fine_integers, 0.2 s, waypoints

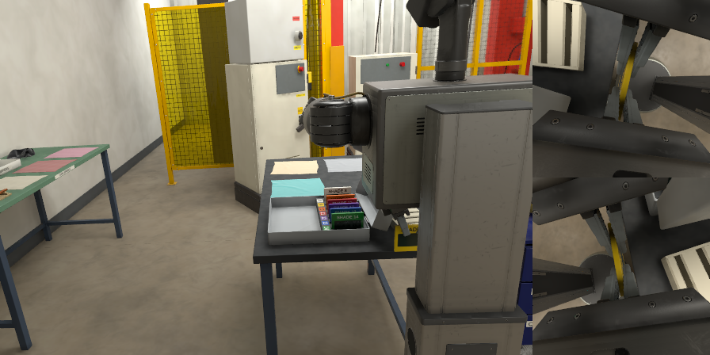R 282 -34 82, 0 57 -82, 100 0 0, 9. L 282 13 84, 0 -34 -94, -100 0 0, 9. Base. Camera -895 367 662, 95 6 -31, 4 -100 -6
28184,-3439,8233,-18712,-18750,-5838,855,28171,1265,8365,20371,-20269,3576,884,0,0,0

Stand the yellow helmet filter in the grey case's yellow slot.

28199,-3432,8265,-18717,-18732,-5845,575,28106,1321,8357,20379,-20265,3586,581,-1,0,-1
